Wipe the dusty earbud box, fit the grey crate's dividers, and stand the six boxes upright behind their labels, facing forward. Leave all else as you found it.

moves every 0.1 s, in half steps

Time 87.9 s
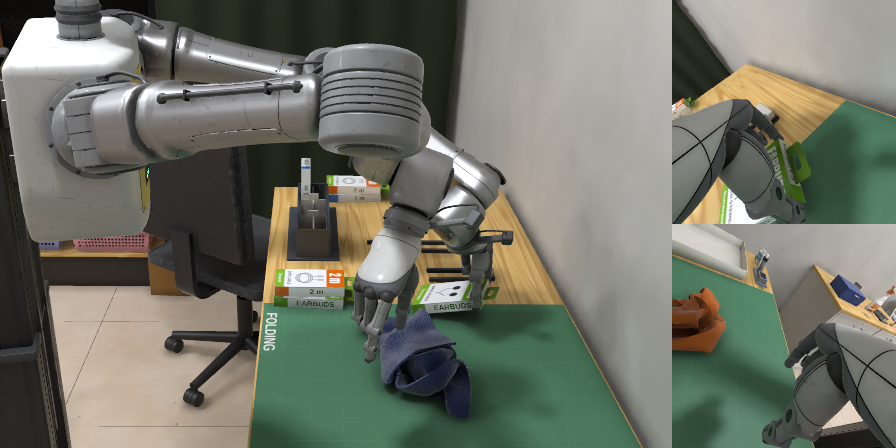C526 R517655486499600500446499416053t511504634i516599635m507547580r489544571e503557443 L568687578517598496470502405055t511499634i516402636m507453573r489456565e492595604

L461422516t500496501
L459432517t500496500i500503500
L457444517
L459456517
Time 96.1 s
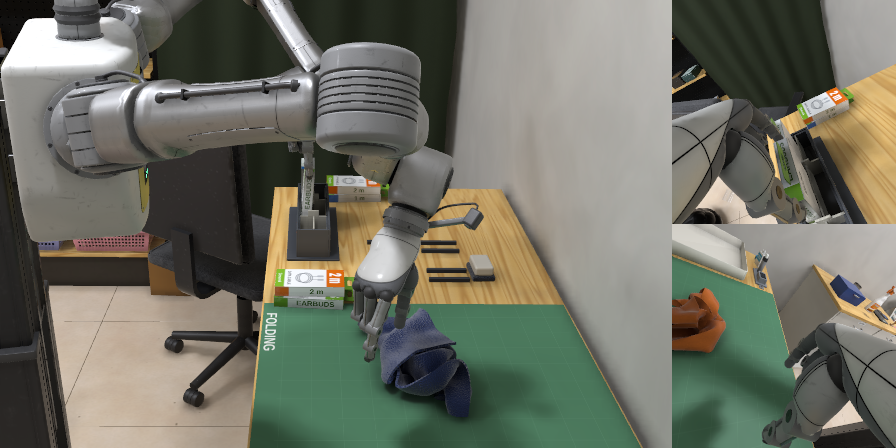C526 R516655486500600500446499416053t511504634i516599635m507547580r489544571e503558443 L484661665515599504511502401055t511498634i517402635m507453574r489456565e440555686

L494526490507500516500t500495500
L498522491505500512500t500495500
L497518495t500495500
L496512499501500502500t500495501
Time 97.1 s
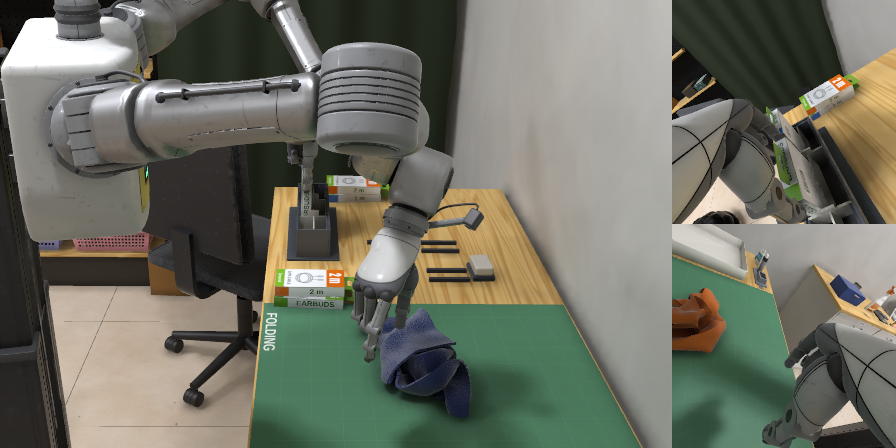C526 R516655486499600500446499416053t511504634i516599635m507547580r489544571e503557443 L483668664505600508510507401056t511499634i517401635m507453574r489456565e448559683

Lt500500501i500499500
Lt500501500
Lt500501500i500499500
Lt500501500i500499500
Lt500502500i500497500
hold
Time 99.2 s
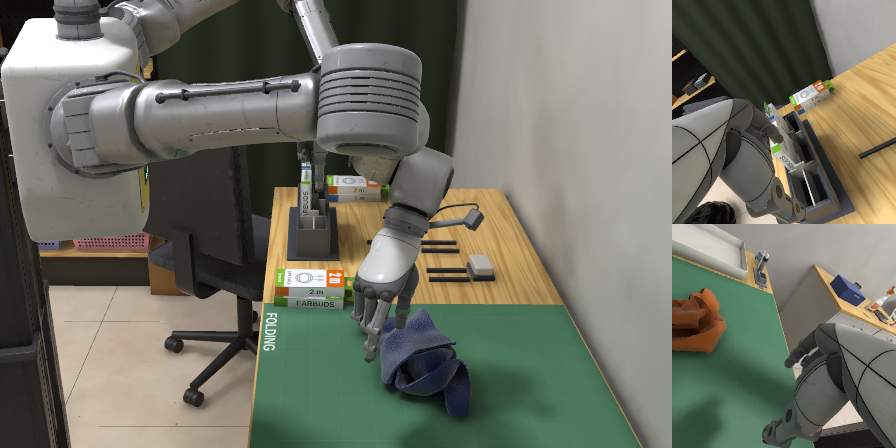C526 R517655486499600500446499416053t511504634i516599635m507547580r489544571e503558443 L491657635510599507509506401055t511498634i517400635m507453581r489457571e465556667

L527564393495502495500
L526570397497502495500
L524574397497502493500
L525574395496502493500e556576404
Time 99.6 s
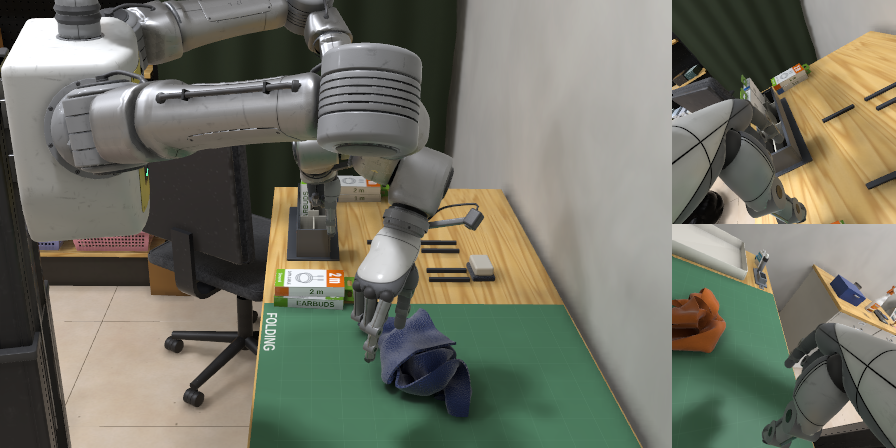C526 R516655486500600500446499416053t511504634i516599635m507547580r489544571e503557443 L497672613514599505509504400056t511498634i516399636m507453581r489457571e482571648

L525572401495502495500e544570408
L521558421497502495500
L513542444497502495500
L506524473
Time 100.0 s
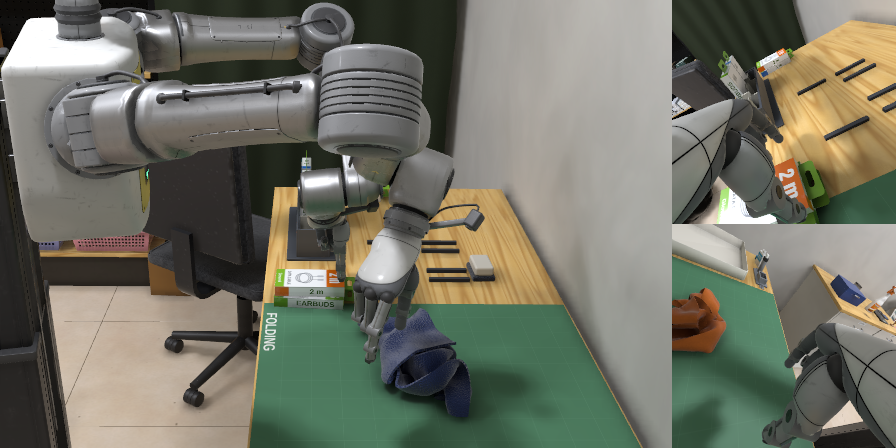C526 R517655486499600500446500416053t511504634i516599635m507547580r489544571e503557443 L502685594517599504508502400056t511498634i516399636m507453581r489457571e490584631

hold
hold
hold
hold
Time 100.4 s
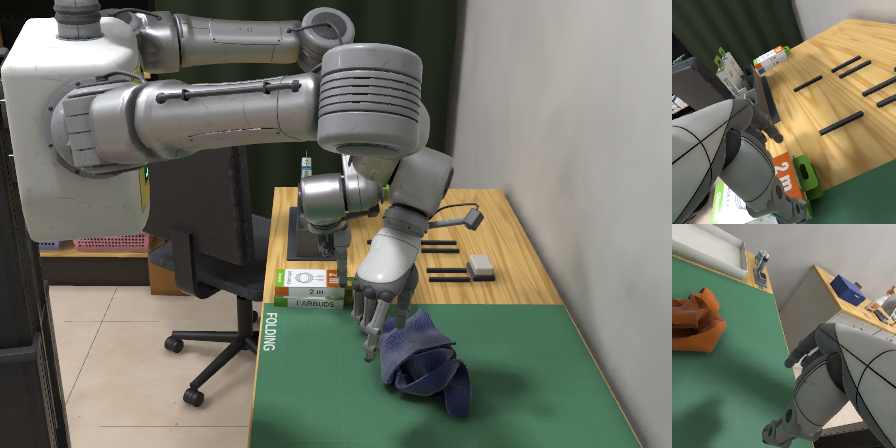C526 R516655486500600500446499416053t511504634i516599635m507547580r489544571e503557443 L503686593517598503507502400056t511498634i516399636m507453581r489457571e490585630

hold
hold
L497498503
hold
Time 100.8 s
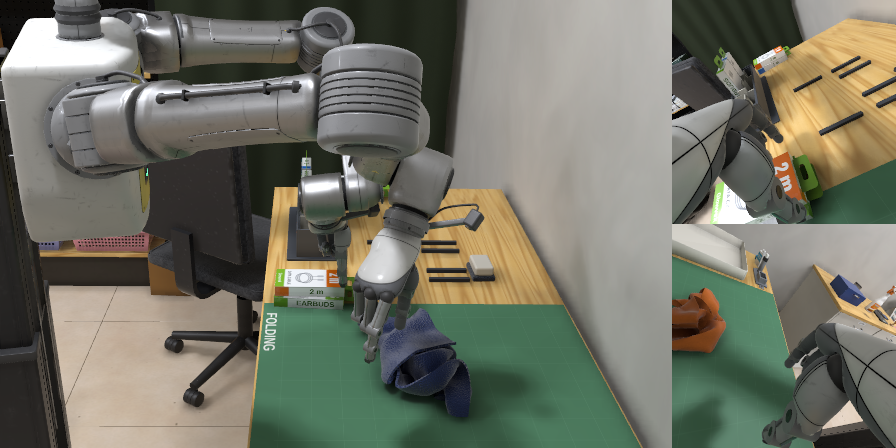C526 R517655486499600500446500416053t511504634i516599635m507547580r489544571e503557443 L503686594517598503507502400056t511498634i516399636m507453581r489457571e490585630

hold
L498500501
hold
L497506503t501498500i500503500
L495520503t501497500i500504500
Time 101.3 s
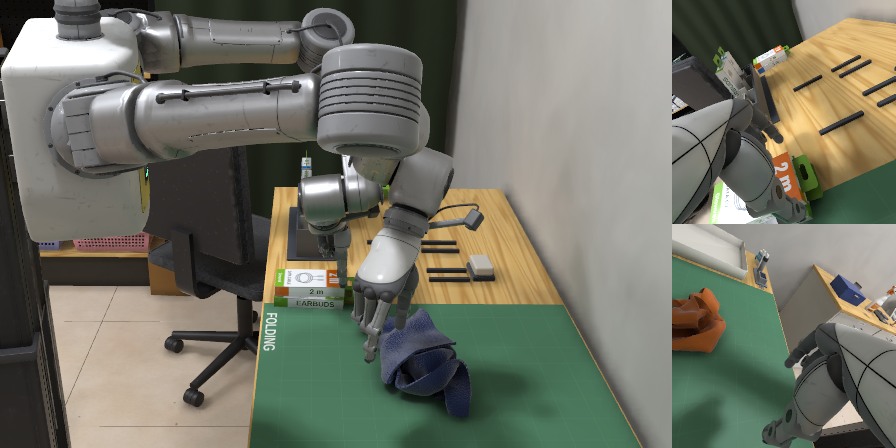C526 R516655486499600500446500416053t511504634i516599635m507547580r489544571e503557443 L503687594517598503507502400054t511497634i516401636m507453581r489457571e490585630

L493532503t501497500i500504500
L495534503t501497500i500504500
L497526503t501497500i500504500
Lt501496500i500504500
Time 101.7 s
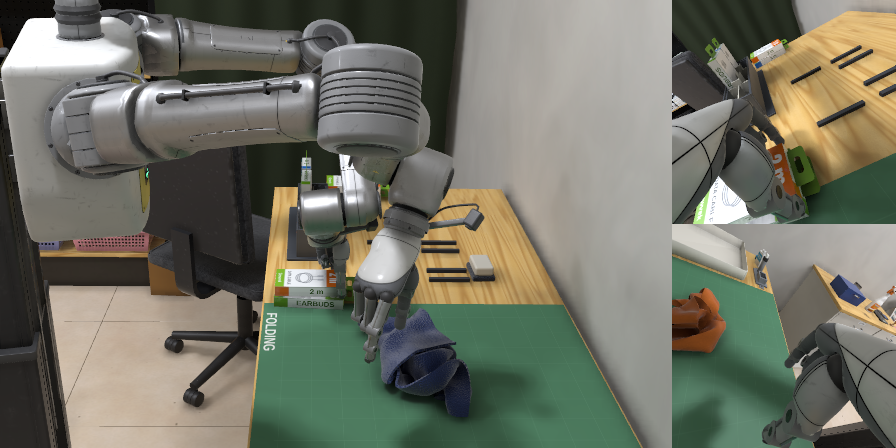C526 R517655486499600500446500416053t511504634i516599635m507547580r489544571e503557443 L502693594517598503507502400047t511493634i517406636m507453581r489457571e490590629

Li500504500
Lt501496500i500504500
Lt500499500i500501500
Lt500495500i500505500m500500497r500500498
Lt500495500r500500497
L496494501t500495500m500500496r500500497
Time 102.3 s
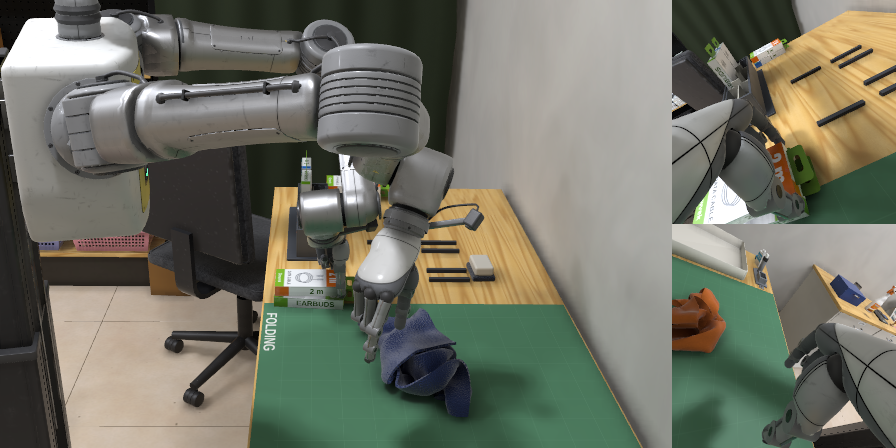C526 R517655486499600500446500416053t511504634i516599635m507547580r489544571e503557443 L502693594517598503507502400044t512491634i516409636m507453578r490457570e490590629

L496486501t500495500m500500497r500500497
L492470500t500495500m500500497r500500497
L487450501t500496500i500504500m500500497r500499497
L481434502t500496500
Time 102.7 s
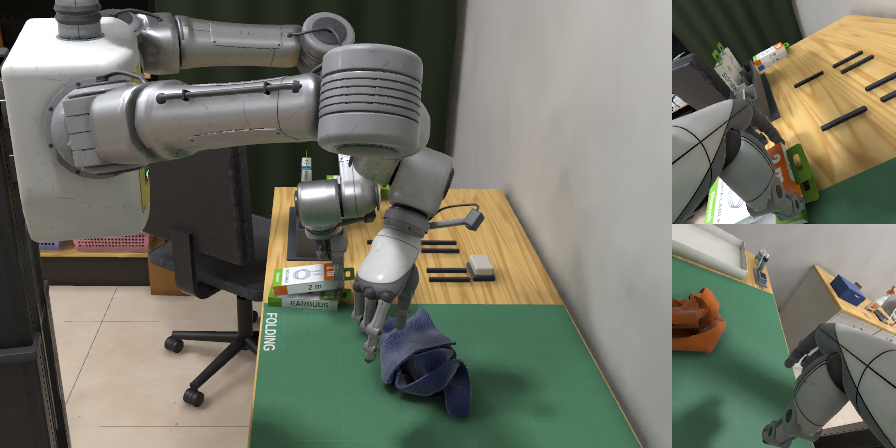C526 R517655486499600500446499416053t511504634i516599635m507547580r489544571e503557443 L501687594518598503507501400044t512491634i516409636m507453574r489456566e490586630

L473424502t500496500
L465422500t500496500
L459428501t500496500
L457440500t499496500
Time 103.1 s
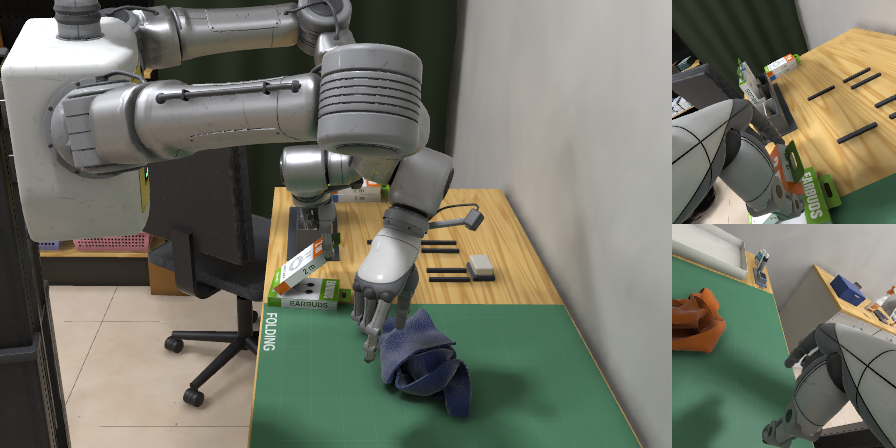C526 R516655486499600500446499416053t511504634i516599635m507547580r489544571e503557443 L494671594518598502507501400044t512491634i516409636m507453573r489456565e489575633

L454454502
L462464503
L475468511
L494468525
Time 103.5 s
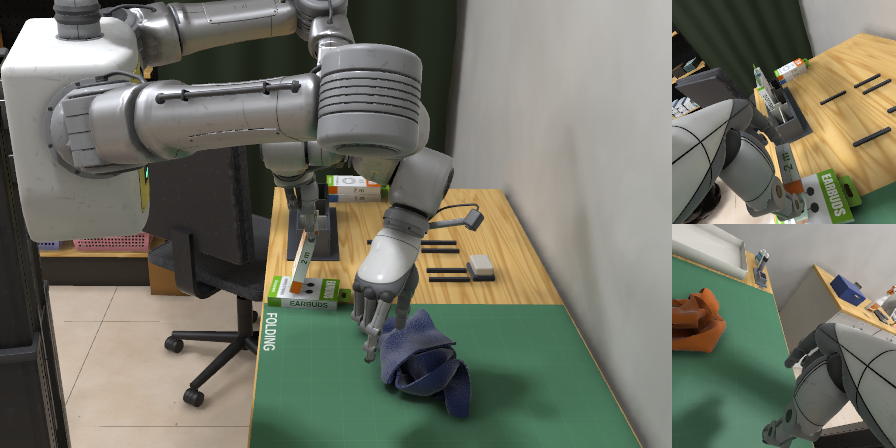C526 R516655486499600500446500416053t511504634i516599635m507547580r489544571e503557443 L487663595518598503507501400044t512491634i516409636m507453573r489456565e487569635

L511466542500500502500
L527462558501500504500
L541460571501500504500t499496500
L549458581501498504500t499496500
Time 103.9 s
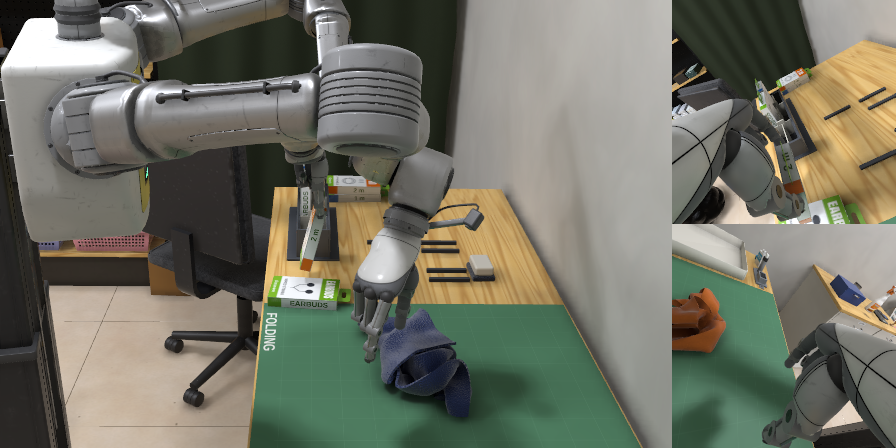C526 R517655486499600500446500416053t511504634i516599635m507547580r489544571e503557443 L492655606515599503507502400044t512491634i516409636m507453573r489456565e480560647

L551458588501498504500t499496500
L551462590499500504500t499496500
L553470591499500504500t499496500
L549478590501500506500t499496500
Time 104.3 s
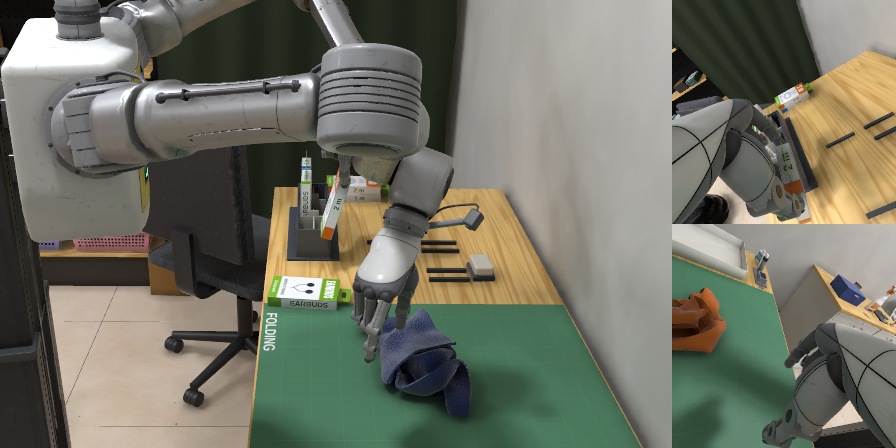C526 R516655486500600500446500416053t511504634i516599635m507547580r489544571e503557443 L504647625511599502508501400044t512491634i516409636m507453573r489456565e469554662

L541486588502500509500t499496500e465490537
L520494579502498509500t499496500e471494528
L499500564500498508500t499496500
L473502543500500508500t499496500
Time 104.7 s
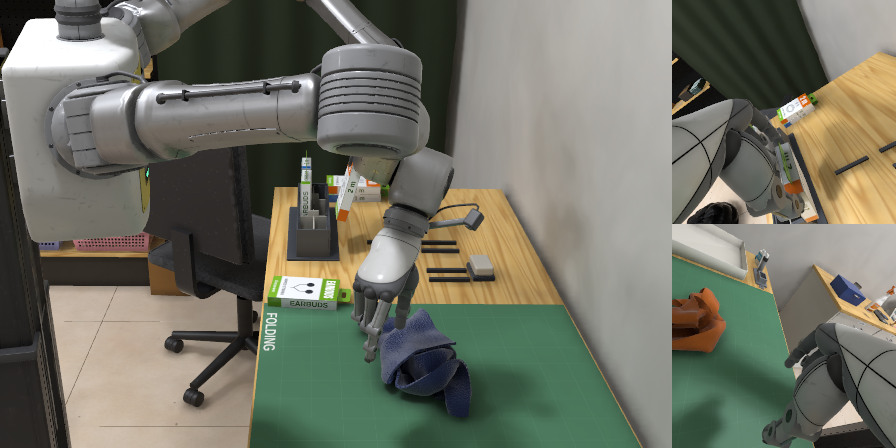C526 R517655486499600500446499416053t511504634i516599635m507547580r489544571e503558443 L509646642504600502508502400044t512491634i516409636m507453573r489456565e461552670

L449502525501500506500t499496500
L436500510501500504500t499496500
L436498501t499496500
L447498498t499496500
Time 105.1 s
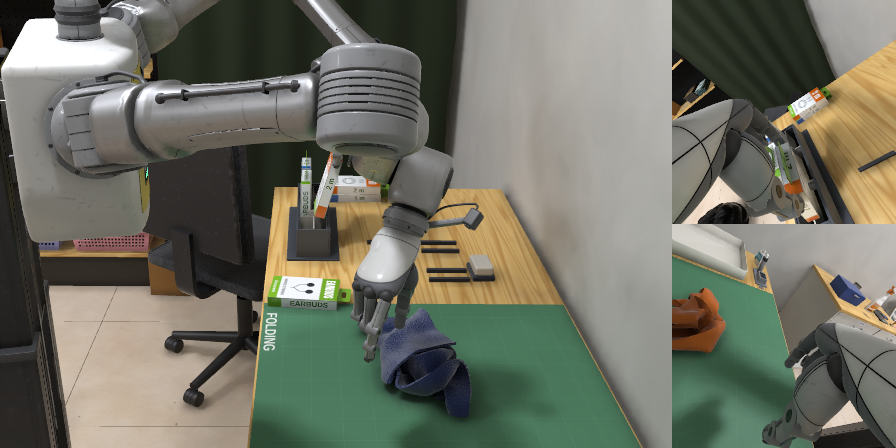C526 R516655486500600500446499416053t511504634i516599635m507547580r489544571e503558443 L497646645501600502508502400044t512491634i516409636m507453573r489456565e455551675

L464500498t499496500
L480500499t499496500
Lt499496500
Lt499496500
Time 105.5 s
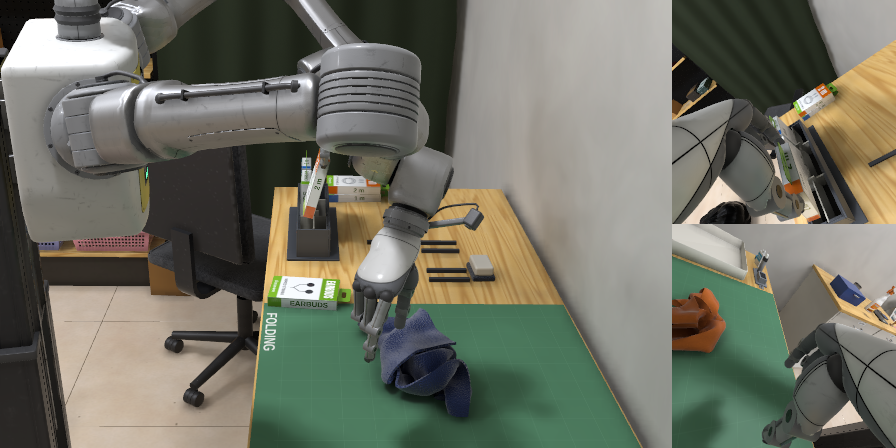C526 R516655486499600500446499416053t511504634i516599635m507547580r489544571e503558443 L492647645500600503508502400044t512491634i516409636m507453573r489456565e453551676

Lt499496500
Lt499496500
Lt499496500
Lt499496500
L496498499t498496500
Lt498496500
Lt498496500
L498498500t498496500i501503500
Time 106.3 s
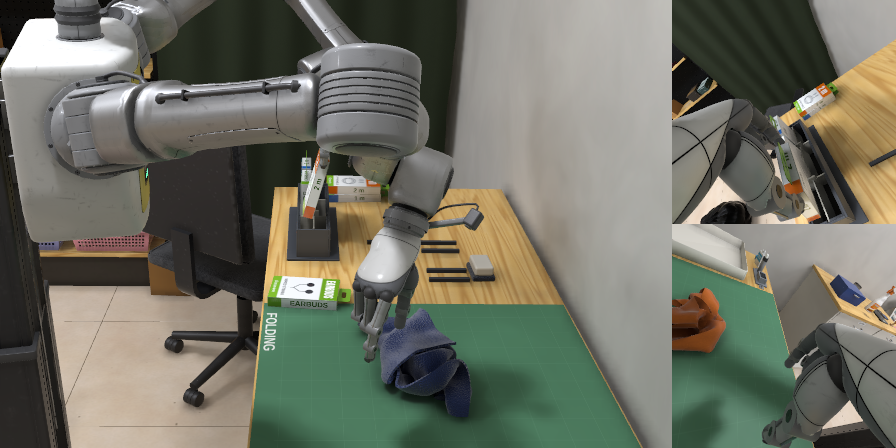C526 R516655486499600500446499416053t511504634i516599635m507547580r489544571e503558443 L492647645500600503508503400044t512491634i516409636m507453573r489456565e453551676

Lt498496500
Lt498496500
L494504499t498496500
L490510500t498496500
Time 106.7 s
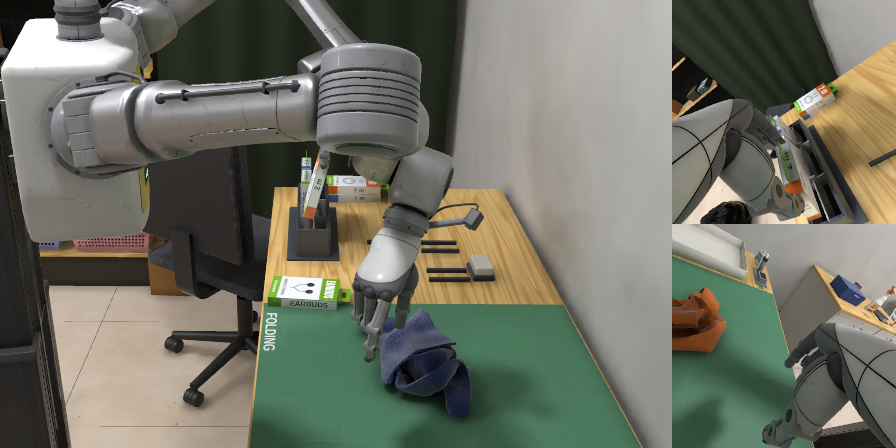C526 R516655486499600500446499416053t511504634i516599635m507547580r489544571e503558443 L492647645500600503508503400044t512491634i517409636m507453573r489456565e453551676

L490516500t498496500
L492520500t498496500
L496520499t498496500
L500518500t498496500
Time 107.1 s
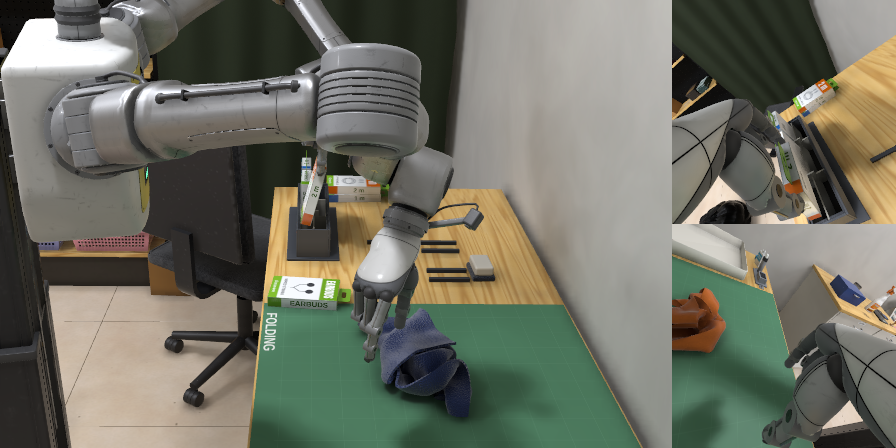C526 R516655486500600500446499416053t511504634i516599635m507547580r489544571e503558443 L491651645500600503508503400044t512491634i517409636m507453573r489456565e454554676

L506514499t498496500
L510512500t499496500
L508510500t499496500
L504510499t499496500
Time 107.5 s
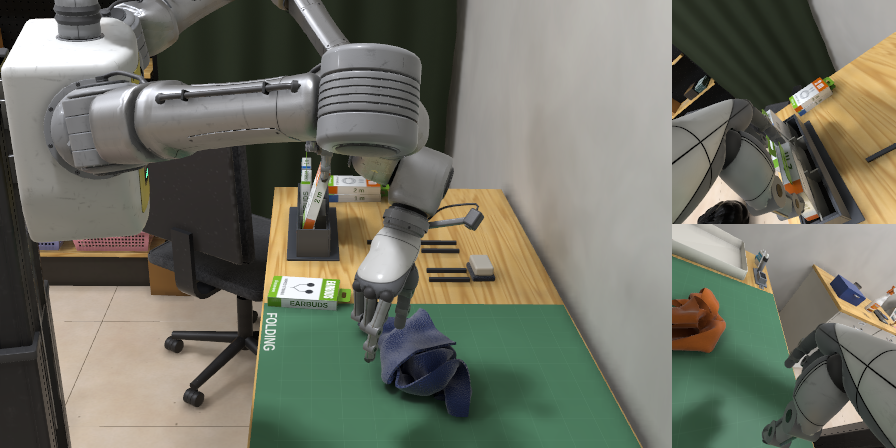C526 R516655486500600500446499416053t511504634i516599635m507547580r489544571e503558443 L493655645500600503508503400044t512491634i517409636m507453573r489456565e456556675

L502510500t499496500i500504500
L500508502t499496500
L498504501t499496500
Lt499496500
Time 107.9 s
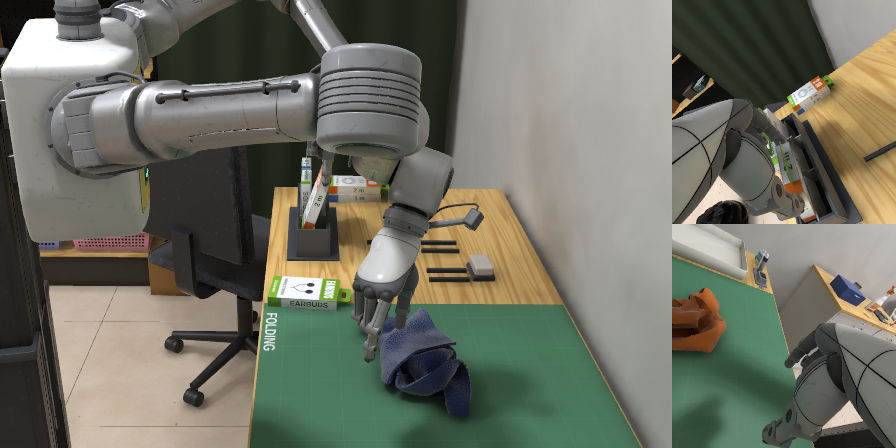C526 R516655486499600500446499416053t511504634i516599635m507547580r489544571e503558443 L493657645500600503508503400044t512491634i517409636m507453573r489456565e457557675

Lt499496500
Lt499496500
L496498499t499496500
L490500498t499496500
L482500498t499496500e500498500
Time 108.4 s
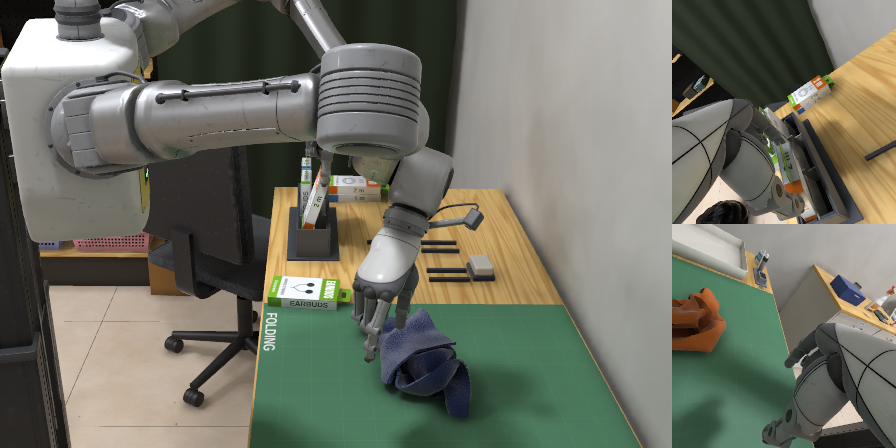C526 R516655486499600500446499416053t511504634i516599635m507547580r489544571e503558443 L492657645500600503508503400044t512491634i517409636m507453573r489456565e457557675

L473504500500498498500t499496500e498498501
L465506500t499496500
L466512498500500498500t499496500
L470518497501500496500t499496500
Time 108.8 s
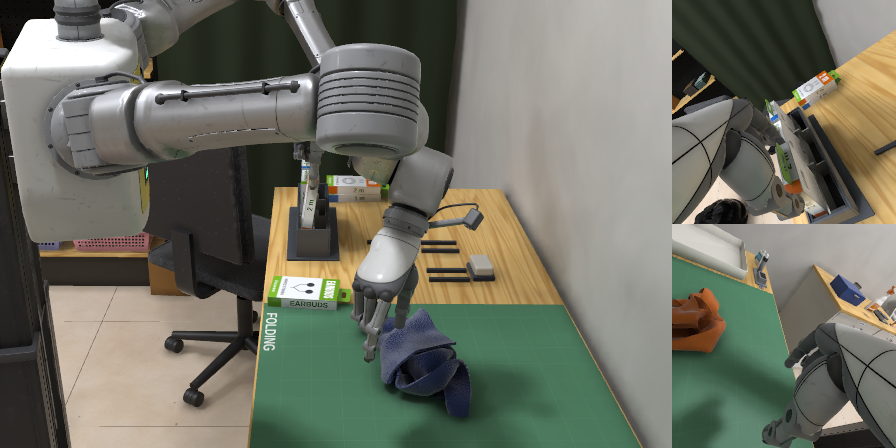C526 R516655486499600500446499416053t511504634i516599635m507547580r489544571e503558443 L486659645502600503509503400044t512491634i517409636m507453573r489456565e456558676

L477524494503500497500t499496500
L483526492507500497500t499496500
L490526491507500497500t499496500
L492524492507500497500t499496500
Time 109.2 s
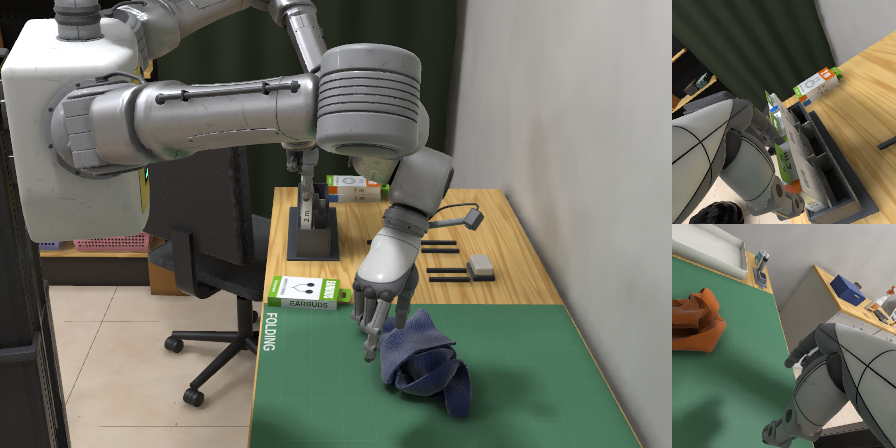C526 R517655486499600500446499416053t511504634i516599635m507547580r489544571e503558443 L483665643504600507509507401044t512491634i517409636m507453573r489456565e460562674

L495518495t499496500
L497512497t499496500
L498506501t499496500
Lt499496500
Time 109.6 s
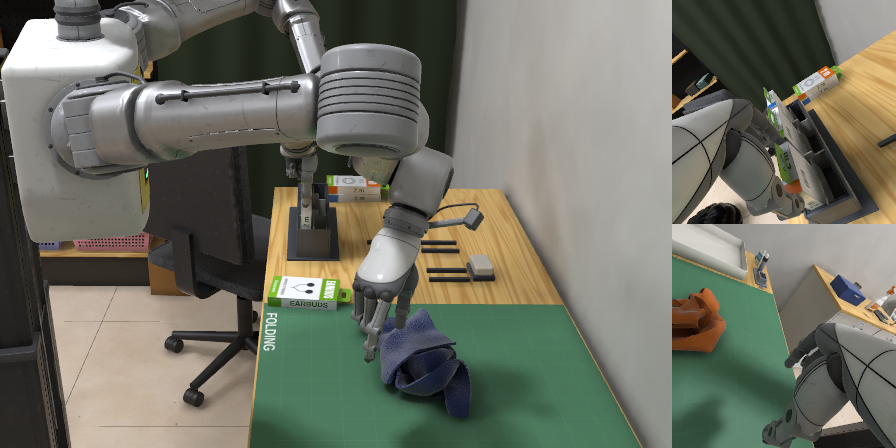C526 R516655486500600500446499416053t511504634i516599635m507547580r489544571e503558443 L483667643505600508509508401044t512491634i517409636m507453573r489456565e462565673

Lt499496500
Lt499496500
Lt500497500i500503500
Lt500499500i500501500
Lt500501500i500499500
L496498499
Lt500501500i500499500
L498498500
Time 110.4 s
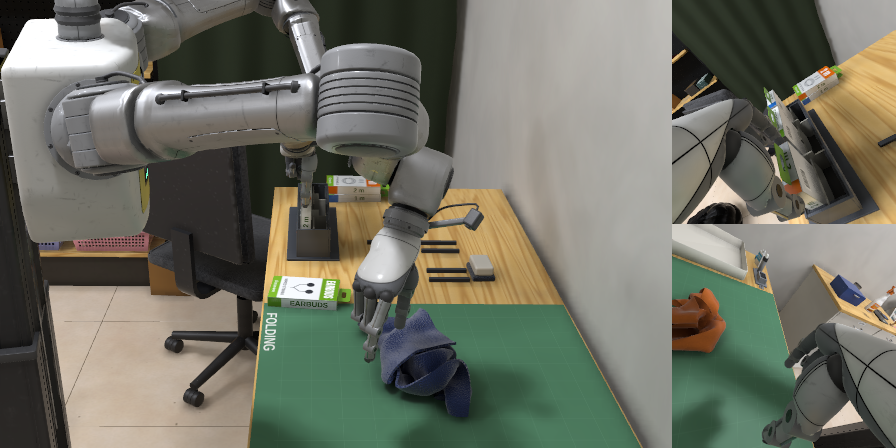C526 R516655486499600500446499416053t511504634i516599635m507547580r489544571e503558443 L483667643505600508509508401046t511493634i517407636m507453573r489456565e462565673

hold
L498496500t500502500i500499500
L498480500t499505500i500494500m500500501r500500501
L499460496500500498500t499510500i500489500m500500504r500501503
L505444479500502498500t498512500i500488500m500500505r500501505
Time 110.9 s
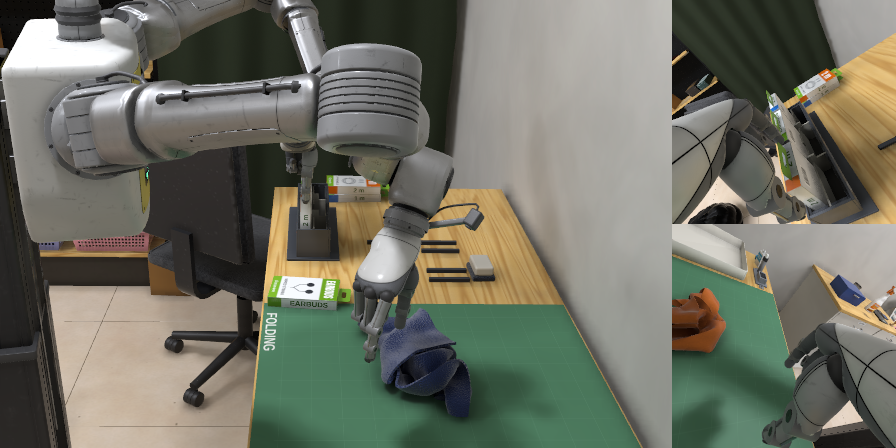C526 R517655486499600500446499416053t511504634i516599635m507547580r489544571e503558443 L483663643505600508509508401055t511498634i517401636m507453575r490456566e461562673

L515442454499502496500i500491500m500500505
L529462423497504495500r500500503e545482449
L538492400497506493500t500500499i499499500e568504428
L541528395497506493500e580534414
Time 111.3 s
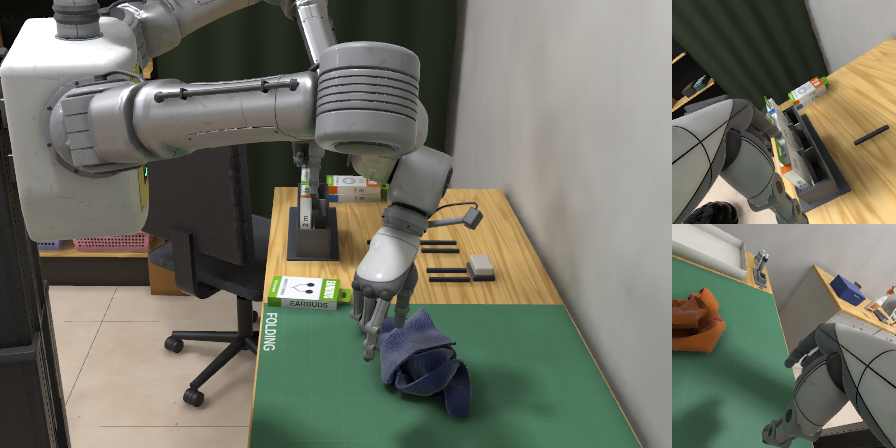C526 R516655486500600500446499416053t511504634i516599635m507547580r489544571e503558443 L489655628509599507506506400068t509506634i517391635m507453580r490457571e469558663

L538558400496506493500
L533580413496506493500
L527598422496504493500
L526606426496504493500
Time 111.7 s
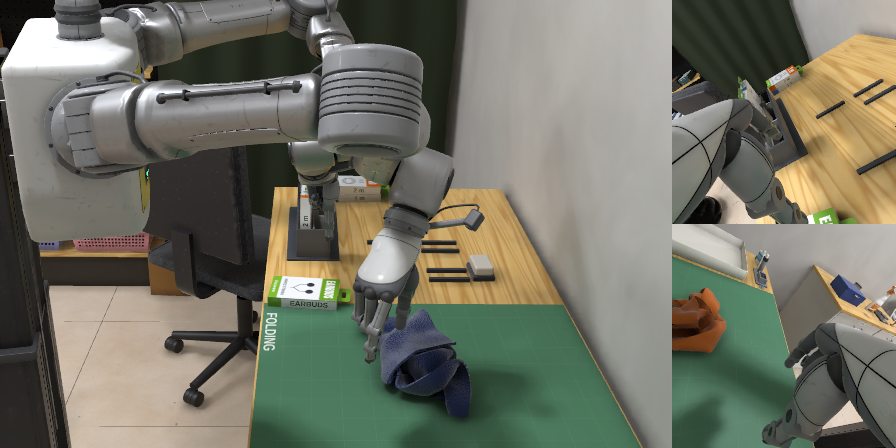C526 R517655486500600500446499416053t511504634i516599635m507547580r489544571e503557443 L497672608514599505503504400068t509506633i516392635m507453580r490457571e484573645

L524604432496504493500
L521584445495504495500
L513562462497504495500
L504534482
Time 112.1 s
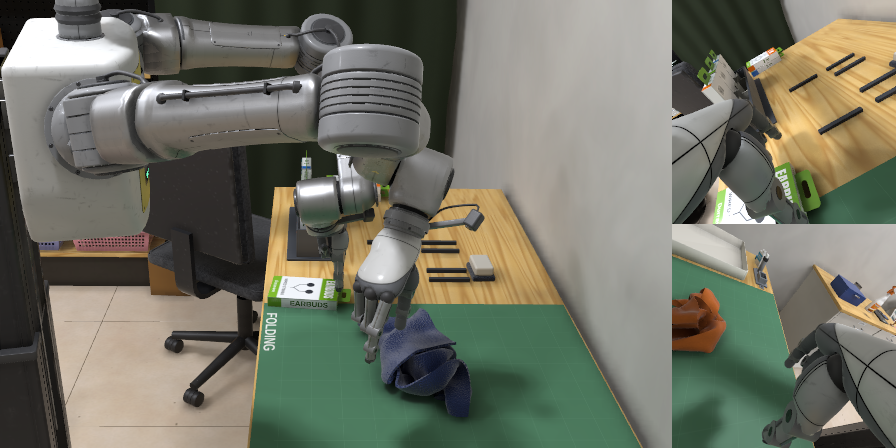C526 R517655486500600500446500416053t511504634i516599635m507547580r489544571e503557443 L502690595517599502500502400068t509506633i516392635m507453580r490457571e489590633

hold
hold
hold
L500498502
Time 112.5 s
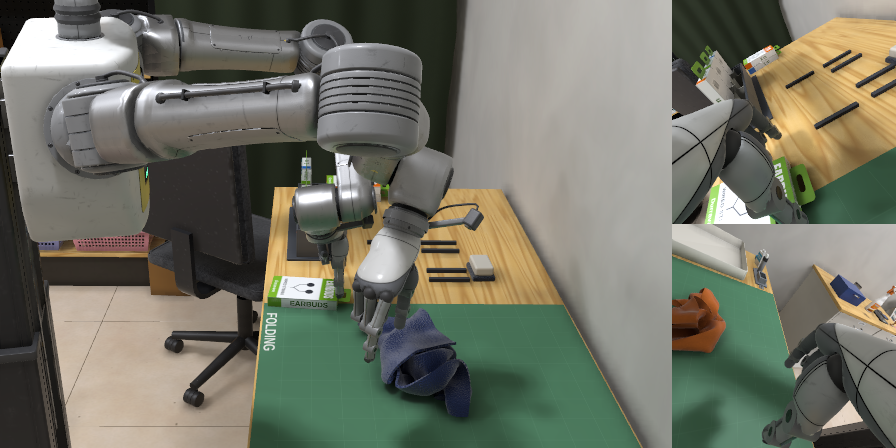C526 R516655486500600500446500416053t511504634i516599635m507547580r489544571e503557443 L502692594518598502500502400068t509506633i516392635m507453580r490457571e489591632

hold
L500498502
hold
hold
hold
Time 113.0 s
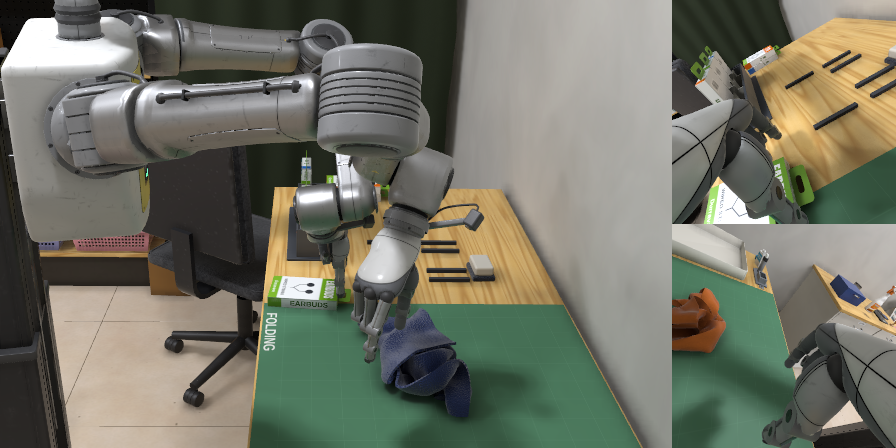C526 R516655486499600500446500416053t511504634i516599635m507547580r489544571e503557443 L503691595518598502500502400068t509506633i516392635m507453580r490457571e489591632

L485504492500502500500
L475506484500504500500
L480504487500504500500
hold
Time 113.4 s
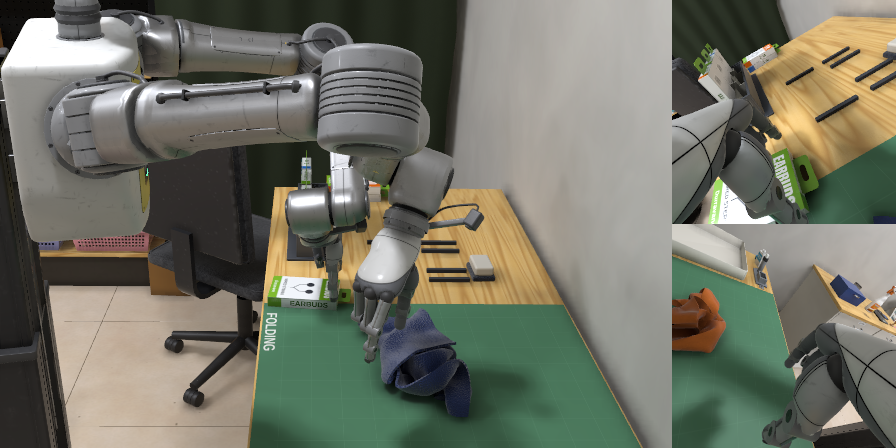C526 R516655486499600500446500416053t511504634i516599635m507547580r489544571e503557443 L500692592518598501498502400068t509506633i516392635m507453580r490457571e489592630

hold
hold
hold
hold
L496500501
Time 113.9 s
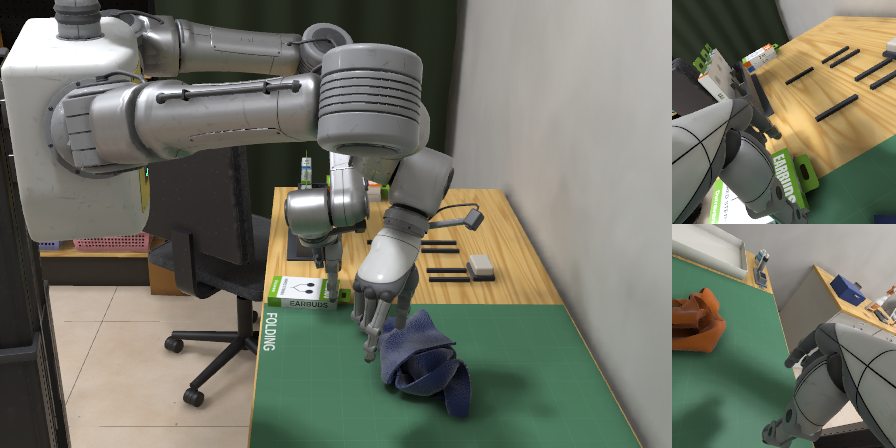C526 R517655486499600500446499416053t511504634i516599635m507547580r489544571e503557443 L500693592517598501498502400068t509506633i516392635m507453580r490457571e489592630

hold
hold
hold
L498508501t501495500i501501500
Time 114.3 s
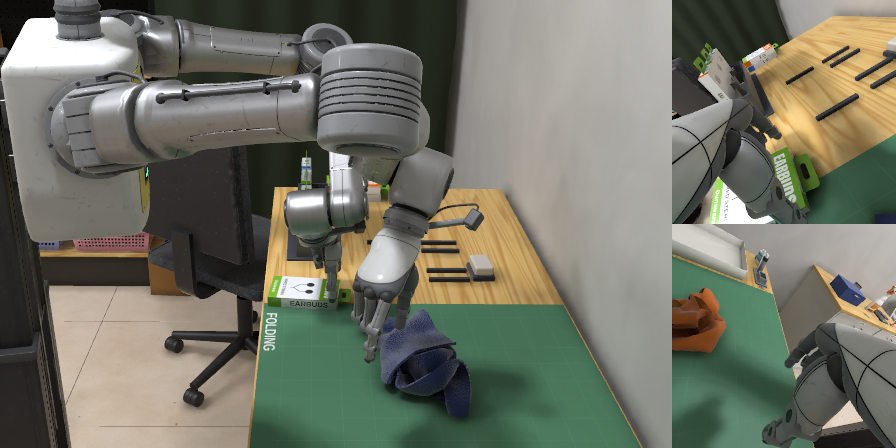C526 R516655486499600500446500416053t511504634i516599635m507547580r489544571e503557443 L499693592517598501498502400067t509506633i516392635m507453580r490457571e489592630

L498518501t501493501i500503500
L498528501t501493501i500504500
L498530501t501494500i500504500
L498518501i500504500
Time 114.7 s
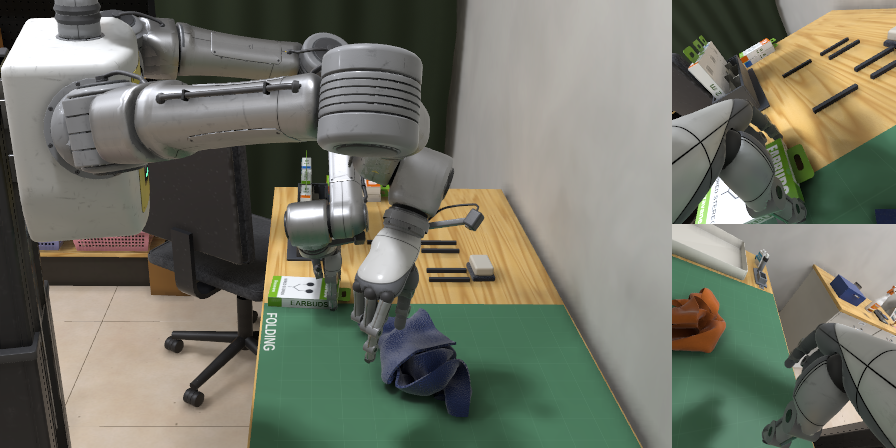C526 R517655486499600500446500416053t511504634i516599635m507547580r489544571e503557443 L499699592517598501498502400056t511497634i516397636m507453580r490457571e489596629

L498504501t501496500i500504500
Lt500498500i500501500
Lt500494501i500505501m500500498r500500498
Lt500494501m500500496r500500497
Lt500493501i500506501r500500497
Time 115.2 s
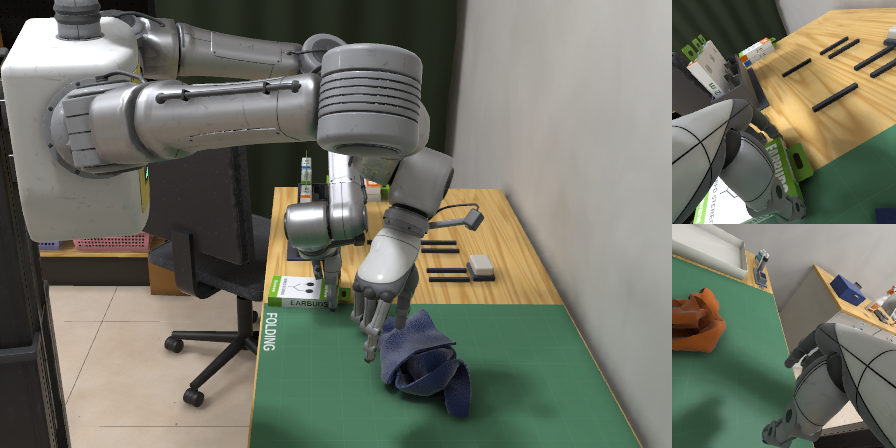C526 R516655486499600500446500416053t511504634i516599635m507547580r489544571e503557443 L499699592517598501498502400054t511496634i516398636m507453577r490456569e489597629

L498498501t500494500m500500497r500500497
L496490501t500495500m500500497r500500497
L493478503t500495500m500500497r500499497
L489458502t500495500i500505500
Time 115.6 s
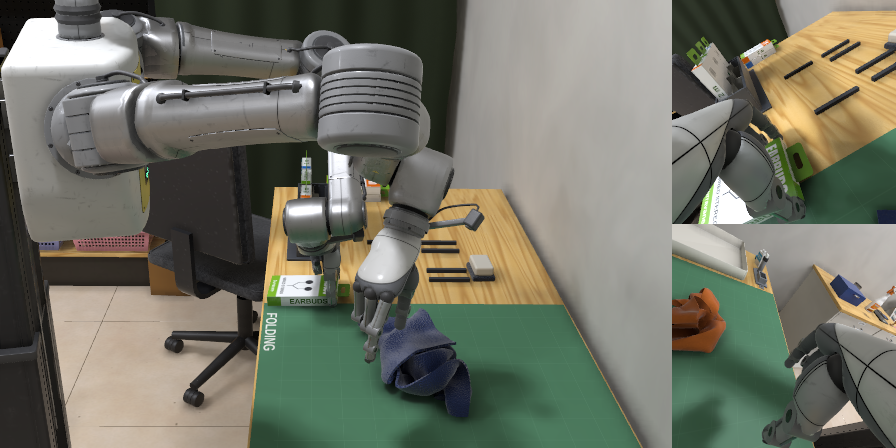C526 R517655486499600500446499416053t511504634i516599635m507547580r489544571e503557443 L499696592517598501498502400054t511495634i516399636m507453573r490456565e489595629

L483438502t500495500
L475426502t500495500
L469420503t500495500i500504501
L460426505t499495500m500500501
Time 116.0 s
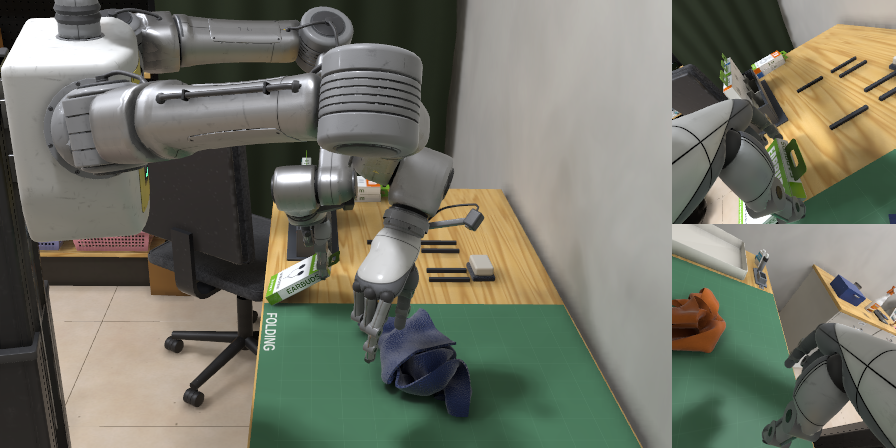C526 R516655486499600500446499416053t511504634i516599635m507547580r489544571e503557443 L493680593518598501498502400053t511495634i516398635m507453573r490455564e489585632

L453434505t499496500r500500501
L453448505
L460458505
L471460510e495468511
